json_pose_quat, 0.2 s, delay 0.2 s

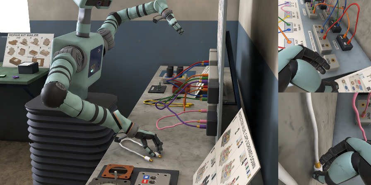R 465 -353 13, 55 -41 -73, 69 71 13, 9, tips 13 26 104, 17 48 106, 3 46 105. L 465 469 387, 57 22 -79, -36 93 0, 27, tips 13 -19 105, 18 -59 105, 3 -59 106. Base. Camera 689 -1703 659, -20 94 -28, 98 21 -2
{"right": {"position": [0.465, -0.353, 0.013], "rotation": [0.358, 0.371, 0.853, -0.082], "gripper": 0.009, "thumb": [0.013, 0.026, 0.104], "index": [0.017, 0.048, 0.106], "middle": [0.003, 0.046, 0.105]}, "left": {"position": [0.465, 0.469, 0.387], "rotation": [0.318, -0.172, 0.930, 0.060], "gripper": 0.027, "thumb": [0.013, -0.019, 0.105], "index": [0.018, -0.059, 0.105], "middle": [0.003, -0.059, 0.106]}, "base": [0.000, 0.000, 0.000]}

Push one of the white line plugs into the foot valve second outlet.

{"right": {"position": [0.464, -0.355, 0.012], "rotation": [0.356, 0.371, 0.854, -0.083], "gripper": 0.000, "thumb": [0.015, 0.045, 0.097], "index": [0.016, 0.033, 0.100], "middle": [0.003, 0.039, 0.102]}, "left": {"position": [0.466, 0.468, 0.387]}}
